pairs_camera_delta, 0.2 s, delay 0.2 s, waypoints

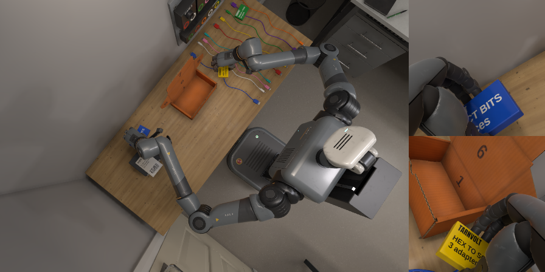R 92 -334 1163, 0 8 100, -100 -2 0, 45, tips 17 14 124, 26 76 125, 6 76 125, -15 76 121. L -308 1 1125, -1 8 100, 87 49 -4, 50, tips 16 -13 124, 27 -80 124, 6 -80 124, -15 -79 121. Base. Camera 2068, 0 -8 -100

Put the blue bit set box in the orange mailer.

R: position x=-70 y=+60 z=-5 rotation rx=-0.2 ry=+1.0 rz=+17.3 grip=-15 thumb thumb_x=+1 thumb_y=+13 thumb_z=-2 index index_x=-1 index_y=-6 index_z=-1 middle middle_x=+0 middle_y=-4 middle_z=-2 ring ring_x=+0 ring_y=-3 ring_z=-1 | L: position x=+50 y=-10 z=+1 rotation rx=+0.4 ry=+0.1 rz=-1.7 grip=-14 thumb thumb_x=+1 thumb_y=-12 thumb_z=-2 index index_x=-1 index_y=+7 index_z=-1 middle middle_x=+0 middle_y=+3 middle_z=-1 ring ring_x=+0 ring_y=+1 ring_z=+0 | base forward=+0 left=+0 turn_left=+0.1
